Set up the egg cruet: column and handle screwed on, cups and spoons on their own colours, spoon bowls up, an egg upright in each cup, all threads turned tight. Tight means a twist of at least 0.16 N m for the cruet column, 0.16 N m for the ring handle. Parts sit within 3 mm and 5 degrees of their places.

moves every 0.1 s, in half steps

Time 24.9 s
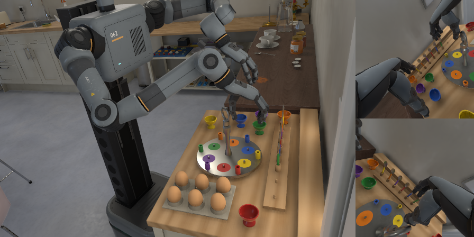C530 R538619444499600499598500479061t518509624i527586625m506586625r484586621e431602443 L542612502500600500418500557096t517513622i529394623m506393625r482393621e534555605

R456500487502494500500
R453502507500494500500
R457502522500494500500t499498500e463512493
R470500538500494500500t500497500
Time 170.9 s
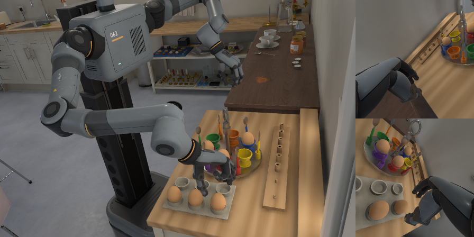C530 R506640394510598482586500551059t517509624i527584625m506584625r487540566e403590427 L538624523500600499418500558023t517473623i525434625m506434624r487459567e525544621

hold
R497514505
R494530507
R497544505
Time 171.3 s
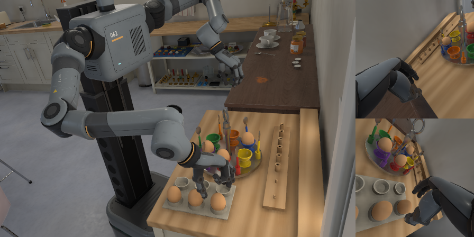C530 R506644395510598482586500551059t517509624i527584625m506584625r487540566e402591427 L538624523500600499418500558023t517473623i525434625m506434624r487459567e525544621

R500550502t500504500i500497500m500497500
R500546502t500509500i499492500m500492500
R500534500t500513500i499488500m500488500
R500518500t500511500i499488500m500488500
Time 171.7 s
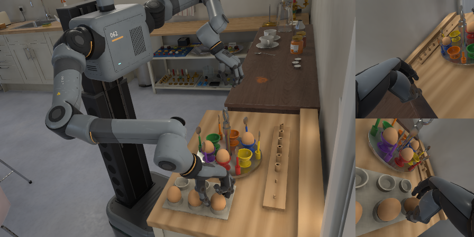C530 R506653395510598482586500551040t517519624i526575625m506575625r487540566e404594429 L538624523500600499418500558023t517473623i525434625m506434624r487459567e525544621

Rt500510500i499495500m500493500
Rt500498500i499494500m500499500
Rt500501499i500499499m500498499
Rt500505498i500497499m500496498r500500498
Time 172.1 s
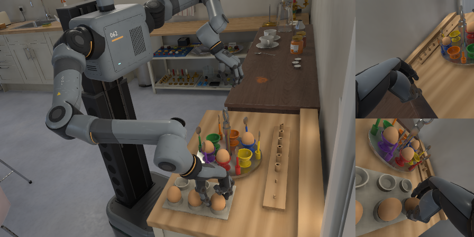C530 R505653395510598482586500551036t517519624i526570625m506572625r487540566e404595430 L538624523500600499418500558023t517473623i525434625m506434624r487459567e525544621

R500500500t501511498i500497499m500495498r500500497
hold
Ri500495499m500495499r500500497
Rt501510498m500494499r500500497
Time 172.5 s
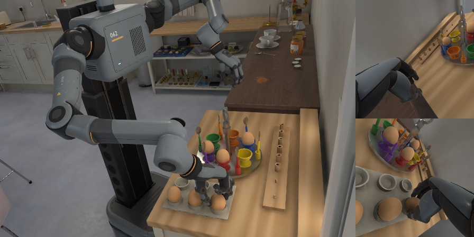C530 R505653395510598482586500551033t517521623i526570624m506572624r487540563e404595430 L538624523500600499418500558023t517473623i525434625m506434624r487459567e525544621

hold
R500496500r500500497
R499478504
R499458510
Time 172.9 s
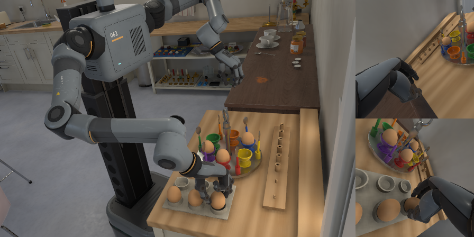C530 R505650396510598482586501551033t517521623i526570624m506572625r487540559e403594429 L538624523500600499418500558023t517473623i525434625m506434624r487459567e525544621

R505440528r500501498
R515430547
R526428558500498500500
R535432565500494500500r500501499
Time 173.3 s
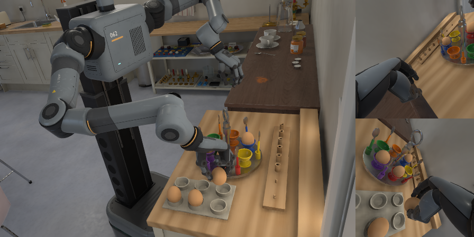C530 R508638404511598482586500551033t517521623i526570624m506572625r487541558e401591428 L538624523500600499419500558023t517473623i525434625m506434624r487459567e525544621

R539436566500490500500
R541438568502490500500
R542440569502490500500t500509498r500501499
R546446571500488500500
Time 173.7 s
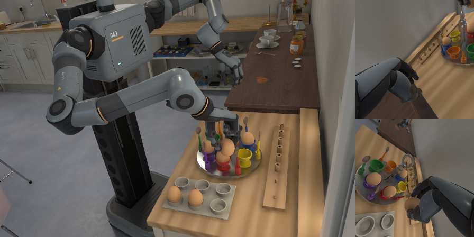C530 R518623420512598483581501558033t517521623i526570624m506572625r487542557e408589427 L538624523500600499418500558023t517473623i525434625m506434624r487459567e525544621

R550454572500488500500
R553466575500488498500
R554494572500492498500e551498511
R550524562500494500500
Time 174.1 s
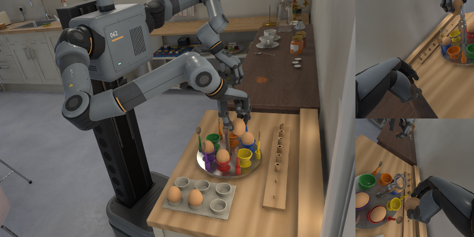C530 R529618434513598484577500564033t517521623i526570624m506572625r486543556e419588428 L538624523500600499418500558023t517473623i525434625m506434624r487459567e525544621

R535556540
R519578515
R505580497
R498562491
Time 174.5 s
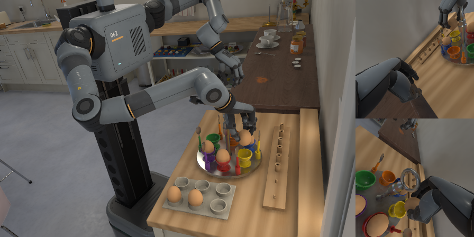C530 R534634439513598484576501565033t517521623i526570624m506572625r486543556e423593432 L538624523500600499418500558023t517473623i525434625m506434624r487459567e525544621

R497534495
hold
R500500500
hold
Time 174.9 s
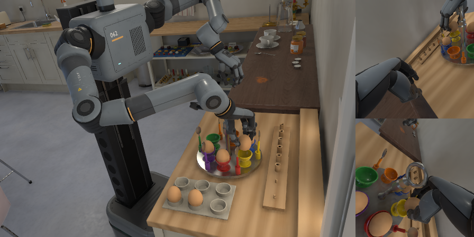C530 R534637439513598484576500565033t517521623i526570624m506572625r486543556e423594433 L538624523500600499419500558023t517473623i525434625m506434624r487459567e525544621

hold
R498510500
R498522500
R498530500
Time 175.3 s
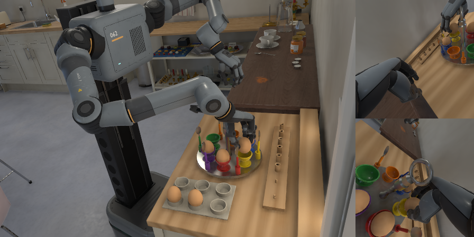C530 R533640439513598484576500565033t517521623i526570624m506572625r486543556e422595434 L538624523500600499418500558023t517473623i525434625m506434624r487459567e525544621

R499532498
R500528500
R500522500t500507499i500497499m500495498
R500514500t500502500i500499500m500498500
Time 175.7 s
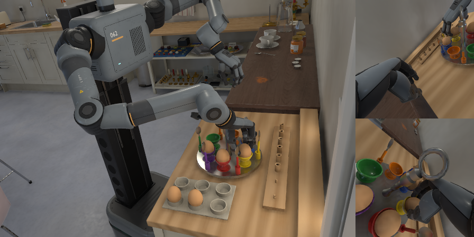C530 R533645438513598484576500565033t517521623i526570624m506572625r486543556e422597435 L538624523500600499418500558023t517473623i525434625m506434624r487459567e525544621

R500508502t500499500i500501500m500501500
Rt500499500i500502500m500502500
Rt500498500i500502500m500502500
Rt500498500i500503500m500503500
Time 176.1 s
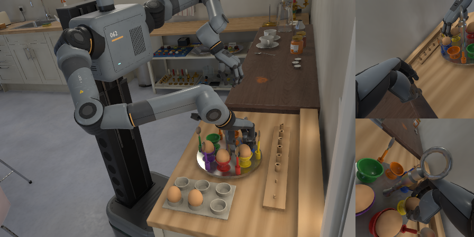C530 R533646439513598484576500565038t517519623i526572624m506573625r486543556e422597435 L538624523500600499418500558023t517473623i525434625m506434624r487459567e525544621

Rt500494500i501507500m500506500r500499502
Rm500506500r500499505
Rt500497500i500505500r500497506
R500494500r500498506
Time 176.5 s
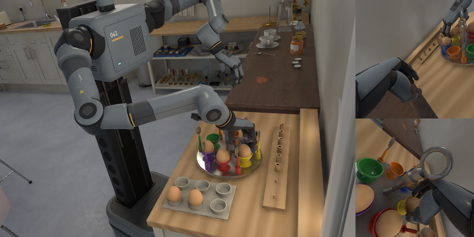C530 R533646439513598484576500565049t517514623i526578624m506580625r487540562e422597435 L538624523500600499418500558023t517473623i525434625m506434624r487459567e525544621

R500474500i500501500r500499505
R499450498t500498500i500503500m500502500r500500504
R495424497500506500500t500495500i501506500m500505500
R486408488500512500500
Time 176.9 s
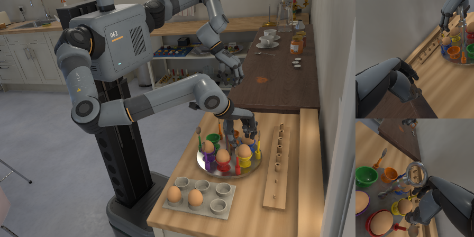C530 R533634438513598483578500562055t517511623i527582624m506583625r487540566e422594433 L538624523500600499418500558023t517473623i525434625m506434624r487459567e525544621

R468410473500514500500
R449428456500514500500
R432458442500514500500
R425486431502514500500
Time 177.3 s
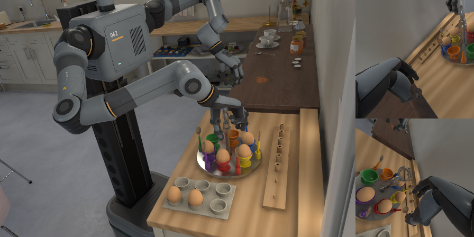C530 R521621428512598482584500554059t517509623i527584624m506585625r487540566e412590428 L538624523500600499419500558023t517473623i525434625m506434624r487459567e525544621

R421510430502514500500
R421524430500514500500
R424534433500514502500
R426542434500514502500
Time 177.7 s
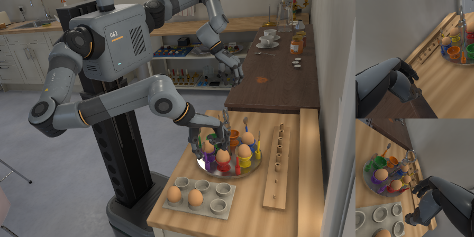C530 R504626413509598481590500544059t516509623i527584624m506585625r487540566e395589427 L538624523500600499419500558023t517473623i525434625m506434624r487459567e525544621

R429550437500514500500
R434554442500512500500
R450552454500510500500
R468548471500510500500
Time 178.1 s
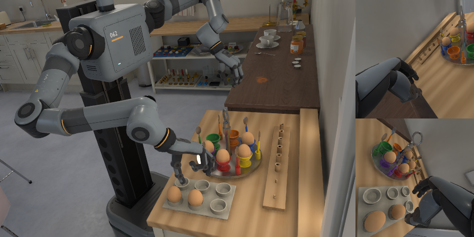C530 R492636402508598481593499537059t516509623i527584624m506585625r487540566e383589429 L538624523500600499419500558023t517473623i525434625m506434624r487459567e525544621

R485530486
R495512497
R500500500
hold
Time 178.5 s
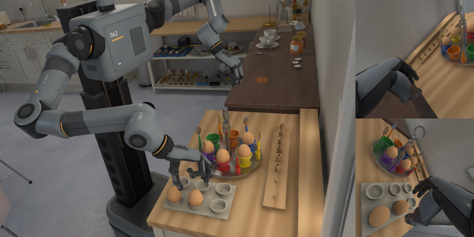C530 R490640400508598480594500535059t517509623i527584624m506585625r487540566e382590430 L538624523500600499418500558023t517473623i525434625m506434624r487459567e525544621

hold
hold
R500514502
R497530503500500502500
R497546503
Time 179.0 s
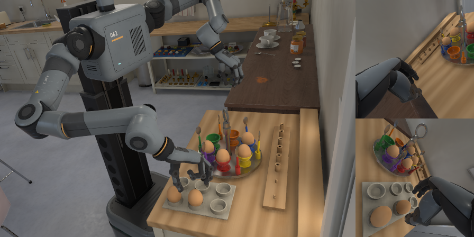C530 R490643401507598480594500535059t517509623i527584624m506585625r487540566e382591430 L538624523500600499418500558023t517473623i525434625m506434624r487459567e525544621

R500550502t500505500i500496500m500497500
R500546502t500510500i499491500m500492500
R500534500t500513500i499487500m500488500
R500518500t500511500i499488500m500488500
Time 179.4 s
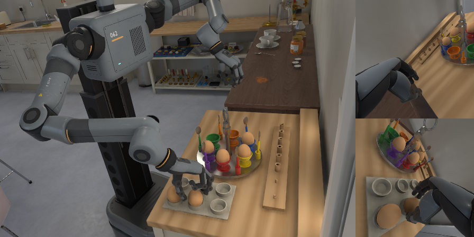C530 R490653401507598480594501535044t516517623i526577624m506578625r487540566e383595432 L538624523500600499418500558023t517473623i525434625m506434624r487459567e525544621

Rt500499500i500499500m500498500
Rt501502500i500501500m500500499r500500499
Rt501507499i500500499m500499499r500500497
Rt501511498i500495499m500495498
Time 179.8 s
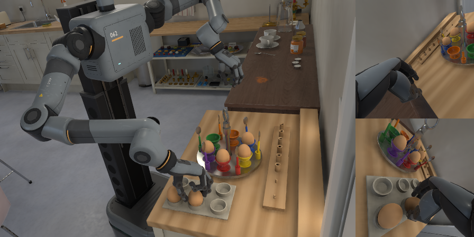C530 R490653401507598480594501535037t517521623i526573624m506574624r487540565e383595432 L538624523500600499418500558023t517473623i525434625m506434624r487459567e525544621

Rr500500497
Rm500494499r500500497
Rt500508499i500496500m500494499
Rr500500497
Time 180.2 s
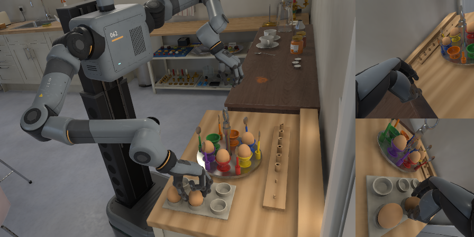C530 R490653401507598480594501535034t517522623i526572624m506573624r487540561e383595432 L538624523500600499418500558023t517473623i525434625m506434624r487459567e525544621

Rr500500497
R500496500
R500476500
R501452504t501510498i500496499m500493498r500501498
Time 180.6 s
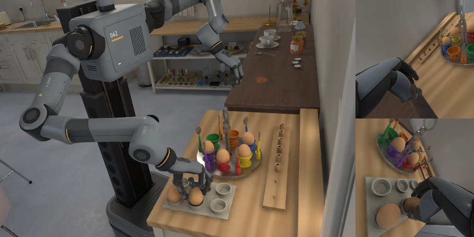C530 R490650401507598480594501535034t517522623i526571624m506573624r487540559e383594432 L538624523500600499418500558023t517473623i525434625m506434624r487459567e525544621

R513434522
R528426542
R537424557m500494499r500502499
R539426566
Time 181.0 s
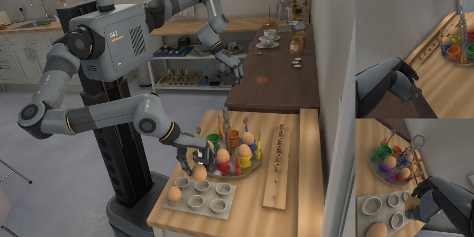C530 R496635410507598480594501535034t517522623i526571624m506573624r487542557e384591429 L538624523500600499418500558023t517473623i525434625m506434624r487459567e525544621

R538430571500504500500
R537432575500508500500
R534436579500516500500
R533440583502522499500
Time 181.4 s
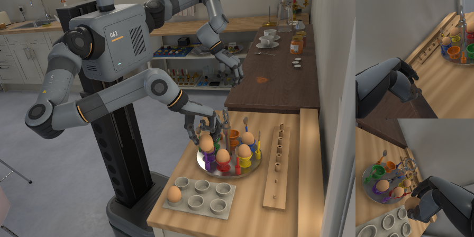C530 R504620427505598479596501526034t517522623i526571624m506573625r486543556e391591428 L538624523500600499418500558023t517473623i525434625m506434624r487459567e525544621

R530442584502524499500
R529444588500524500500
R529448590500524500500
R528452592500524500500
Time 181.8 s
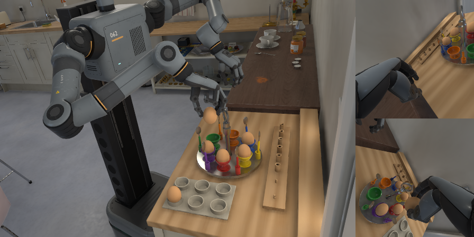C530 R510609446501598479600501508034t517522623i526571624m506573625r486543556e403593428 L538624523500600499418500558023t517473623i525434625m506434624r487459567e525544621

R528458594500524500500
R527470596500524498500
R524500593500524498500
R517534579500524500500e557516529
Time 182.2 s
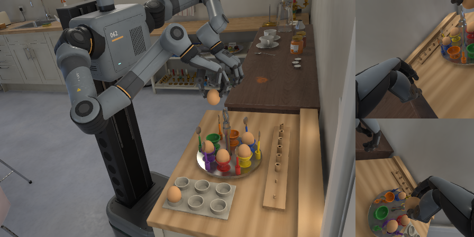C530 R515605463498598479600500492034t517522623i526571624m506573625r486543556e421595433 L538624523500600499418500558023t517473623i525434625m506434624r487459567e525544621

R506570549500516500500e515524520
R493594519500508500500e476532513
R484602496e452532509
R481598485e447526505
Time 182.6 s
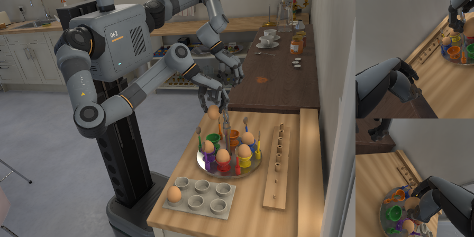C530 R514625469496598479599500484034t517522623i526571624m506573625r486543556e419600436 L538624523500600499419500558023t517473623i525434625m506434624r487459567e525544622

R484584483e452520502
R487568486e462514503
R491538494
hold
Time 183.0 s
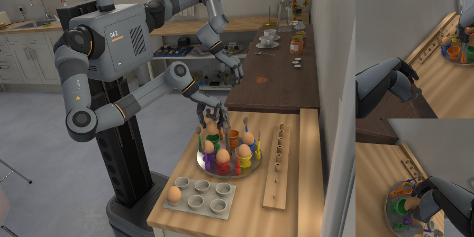C530 R511637467496598479599500484034t517522623i526571624m506573625r486543556e411604437 L538624523500600499419500558023t517473623i525434625m506434624r487459567e525544621

hold
hold
R502510499
R504522499
R504530499
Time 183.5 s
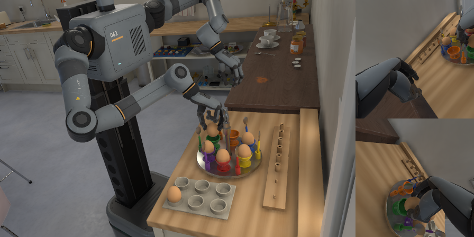C530 R512639466496598479599500484034t517522623i526571624m506573625r486543556e411604437 L538624523500600499418500558023t517473623i525434625m506434624r487459567e525544621

R502532500
R500528500
R500520500t500507499i500497500m500495499
R500514500t500502500i500499500m500498500
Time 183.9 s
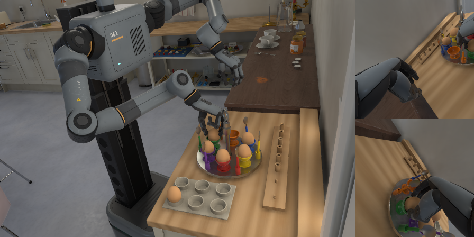C530 R512645466496598479599500484034t517522623i526571624m506573625r486543556e410606439 L538624523500600499418500558023t517473623i525434625m506434624r487459567e525544621

Rt500499500i500501500m500501500
R498502500t500499500m500502500
Rt500499500i500503500m500503500
R500502500t500498500i500503500m500503500
